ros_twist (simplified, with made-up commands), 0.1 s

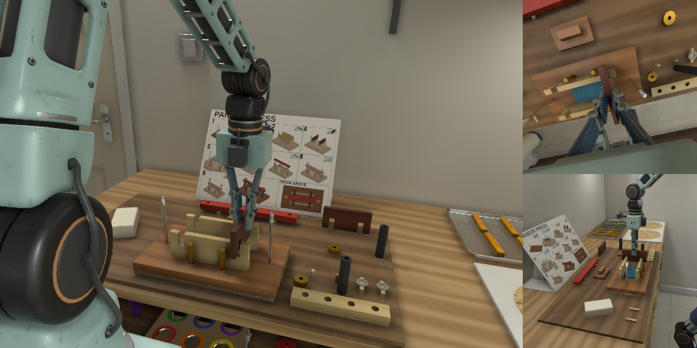R 431 -68 135, -1 0 -100, 0 -100 0, 11. Base. Camera -159 -254 466, 91 23 -35, 26 -97 3

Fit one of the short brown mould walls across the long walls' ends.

twist: {linear: {x: -0.007, y: -0.004, z: -0.023}, angular: {x: 0.00, y: 0.00, z: 0.00}}
gripper: {position: 0.000}
cmd_vel: {linear: {x: 0.000, y: 0.000}, angular: {z: 0.00}}
